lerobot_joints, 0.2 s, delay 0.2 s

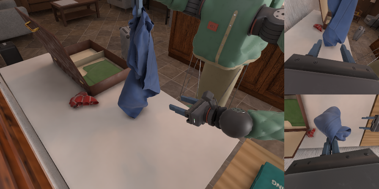R joints 113 36 -84 102 113 -103 -122, 707 -87 543, 0 2 -100, -19 98 2, 4. L joints 68 61 -73 111 143 -46 -70, 719 157 274, 0 -95 -30, -100 0 0, 61. Torso joints 685. Base. Camera 1146 394 736, -52 -53 -67, -72 69 1
{"right_j1.pos": 113.1, "right_j2.pos": 35.9, "right_j3.pos": -84.3, "right_j4.pos": 101.5, "right_j5.pos": 112.7, "right_j6.pos": -103.2, "right_j7.pos": -121.8, "right_grip.pos": 4, "left_j1.pos": 68.3, "left_j2.pos": 61.2, "left_j3.pos": -73.0, "left_j4.pos": 110.7, "left_j5.pos": 143.2, "left_j6.pos": -45.6, "left_j7.pos": -70.3, "left_grip.pos": 55, "t1.pos": 685.3, "forward.pos": 0.0, "left.pos": 0.0, "turn_left.pos": 0.0}

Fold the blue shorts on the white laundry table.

{"right_j1.pos": 112.5, "right_j2.pos": 35.5, "right_j3.pos": -83.8, "right_j4.pos": 101.3, "right_j5.pos": 112.0, "right_j6.pos": -104.5, "right_j7.pos": -134.4, "right_grip.pos": 0, "left_j1.pos": 67.8, "left_j2.pos": 60.9, "left_j3.pos": -73.0, "left_j4.pos": 110.1, "left_j5.pos": 146.2, "left_j6.pos": -45.1, "left_j7.pos": -73.0, "left_grip.pos": 55, "t1.pos": 684.0, "forward.pos": 0.0, "left.pos": 0.0, "turn_left.pos": 0.0}
